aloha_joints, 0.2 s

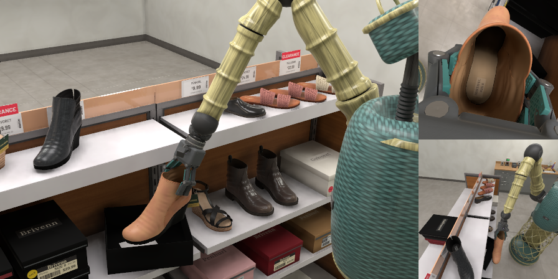R joints 148 7 5 125 -100 7 -133, 688 -158 335, 38 26 -89, 77 -61 15, 75. Torso joints 752. Camera 357 1300 1179, 14 -90 -41, -99 -16 2
[2.588, 0.115, 0.081, 2.176, -1.744, 0.127, -2.327, 0.67, 0.752]

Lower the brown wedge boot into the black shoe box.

[2.536, 0.297, 0.220, 2.175, -1.780, -0.130, -2.281, 0.58, 0.753]
